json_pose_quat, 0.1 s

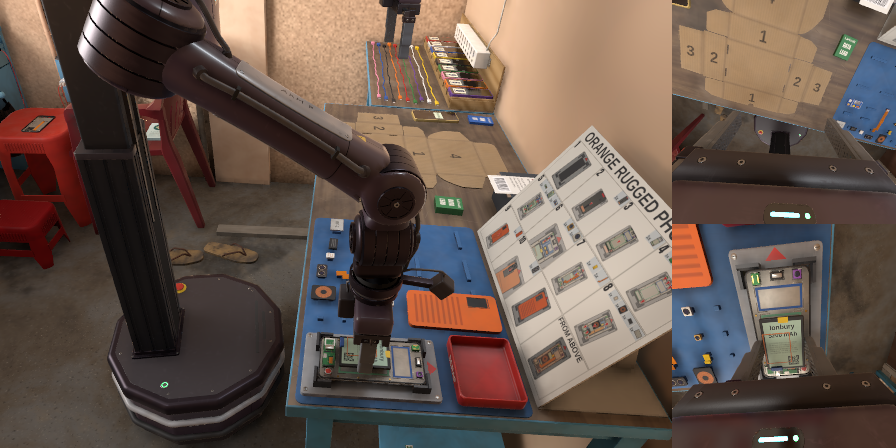R 344 -575 48, 0 0 -100, -19 -98 0, 53. L 512 16 314, 0 0 -100, 0 -100 0, 110. Base. Camera 199 -1003 607, 16 78 -60, 99 -16 6
{"right": {"position": [0.344, -0.575, 0.048], "rotation": [0.001, -0.995, 0.096, 0.001], "gripper": 0.053}, "left": {"position": [0.512, 0.016, 0.314], "rotation": [0.001, -1.000, 0.000, 0.001], "gripper": 0.110}, "base": [0.000, 0.000, 0.000]}

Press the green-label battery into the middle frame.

{"right": {"position": [0.344, -0.575, 0.044], "rotation": [-0.001, -0.995, 0.097, 0.001], "gripper": 0.043}}
